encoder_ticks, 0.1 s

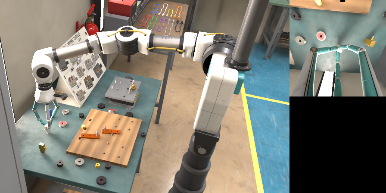R joints 87 -1 -112 35 -74 74 145, 672 62 51, 0 0 -100, 34 94 0, 8, tips 0 -7 198, 11 6 199, -10 6 199. Torso joints 431. Camera 86 879 918, 17 -80 -57, -95 -29 12
3035,2033,769,2450,1204,2890,3700,8,0,-7,198,11,6,199,-10,6,199,431

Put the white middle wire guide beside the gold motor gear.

3073,2114,772,2588,1193,2878,3739,0,0,3,195,-4,-2,193,4,-2,193,431
